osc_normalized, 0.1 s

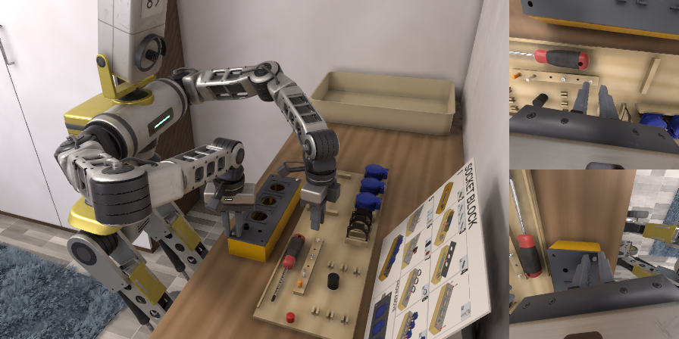R 341 -119 70, 0 0 -100, -97 -26 0, 16. L 524 -33 74, -1 0 -100, 16 99 0, 19. Base. Camera 675 -836 707, -31 80 -51, 94 34 -4

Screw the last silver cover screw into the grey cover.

[0.000, 0.000, 0.000, 0.000, 0.000, 0.000, 0.72, 0.003, -0.010, -0.057, -0.003, -0.009, 0.042, 0.66, 0.000, 0.000, 0.000]
